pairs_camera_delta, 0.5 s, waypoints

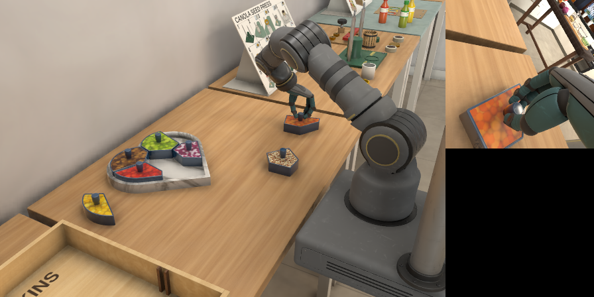R 237 -103 1374, 2 86 51, 99 -8 9, 12, tips 13 27 104, 20 52 105, 5 52 105. Base. Camera 1467, -2 -86 -51

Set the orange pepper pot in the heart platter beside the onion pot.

position x=-1 y=-30 z=-18 grip=-12 thumb thumb_x=+1 thumb_y=+8 thumb_z=-2 index index_x=+0 index_y=-5 index_z=-1 middle middle_x=+0 middle_y=-5 middle_z=-1 | base forward=+0 left=+0 turn_left=+0.0
